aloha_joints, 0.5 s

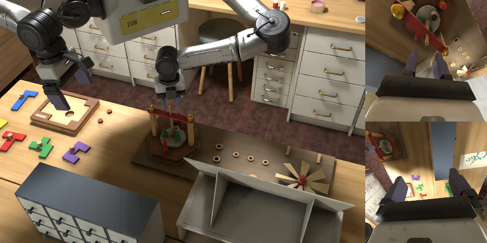R joints -7 122 15 127 -62 64 -1, 389 -343 525, 18 12 -98, 66 -75 3, 94. L joints 82 7 -110 125 -112 77 -77, 276 -37 244, 3 -3 -100, 32 95 -2, 36. Torso joints 741. Base. Camera 1169 -419 1149, -63 30 -72, 47 88 -5
[1.430, 0.129, -1.924, 2.189, -1.955, 1.346, -1.338, 0.38, -0.128, 2.126, 0.263, 2.223, -1.089, 1.112, -0.022, 1.00, 0.741, 0.000, 0.000, 0.000]

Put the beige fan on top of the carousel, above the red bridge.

[1.388, 0.338, -1.927, 2.151, -2.033, 1.296, -1.180, 0.38, -0.129, 2.127, 0.263, 2.223, -1.089, 1.112, -0.022, 1.00, 0.741, 0.000, 0.000, 0.000]
